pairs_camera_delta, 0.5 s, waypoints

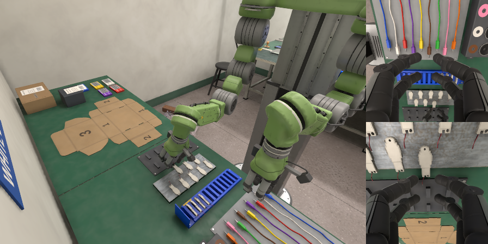R -44 153 799, -21 65 73, -75 38 -55, 25, tips 19 -20 147, 18 20 147, -18 20 146, -18 -20 146. L 214 188 553, -3 81 58, -75 37 -55, 17, tips 18 17 146, 18 -17 147, -18 -17 146, -18 17 146. Base. Camera 636, 2 -81 -59

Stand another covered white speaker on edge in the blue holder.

R: position x=+0 y=+14 z=+10 rotation rx=-0.1 ry=-0.1 rz=+0.1 thumb thumb_x=+0 thumb_y=+0 thumb_z=-1 index index_x=+0 index_y=+0 index_z=+0 middle middle_x=+0 middle_y=+0 middle_z=+0 ring ring_x=+0 ring_y=+0 ring_z=+0 | L: position x=+0 y=+1 z=+0 rotation rx=-0.3 ry=-0.1 rz=+0.2 grip=+1 thumb thumb_x=+0 thumb_y=+1 thumb_z=+0 index index_x=+0 index_y=-1 index_z=+1 middle middle_x=+0 middle_y=+0 middle_z=+0 ring ring_x=+0 ring_y=+0 ring_z=+0 | base forward=+0 left=+0 turn_left=+0.0
